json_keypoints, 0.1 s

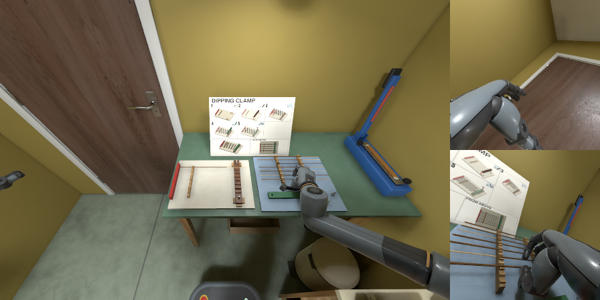R 548 -309 46, 40 1 -92, 81 -48 35, 2, tips 17 33 107, 25 60 109, 6 44 75, -13 40 66. L 340 483 393, 99 -10 10, -8 -97 -24, 96, tips 17 13 122, 29 -106 123, 6 -107 125, -18 -107 121. Base. Head 0 46. Camera 156 0 649, 69 0 -73, 0 -100 0
{"right": {"points": [499.9, -309.8, 155.4, 539.4, -303.8, 41.7, 557.1, -314.2, 49.4], "thumb": [16.8, 33.2, 107.4], "index": [25.1, 59.7, 109.3], "middle": [5.6, 43.6, 74.7], "ring": [-13.1, 40.3, 66.2]}, "left": {"points": [220.8, 495.8, 381.1, 335.2, 427.3, 379.1, 344.0, 539.6, 407.2], "thumb": [16.9, 12.7, 122.0], "index": [29.1, -106.0, 123.5], "middle": [5.6, -106.9, 124.6], "ring": [-18.0, -107.0, 121.0]}, "base": [0.0, 0.0, 0.000], "head": [0.001, 0.798]}

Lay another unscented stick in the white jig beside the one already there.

{"right": {"points": [500.5, -309.5, 153.2, 539.7, -303.9, 39.4, 557.8, -314.5, 47.2], "thumb": [16.9, 32.8, 107.4], "index": [25.4, 59.8, 109.2], "middle": [5.6, 43.6, 74.2], "ring": [-13.3, 40.1, 65.8]}, "left": {"points": [221.3, 495.6, 382.0, 335.5, 427.0, 380.0, 344.5, 539.1, 408.3], "index": [29.1, -105.9, 123.5]}}
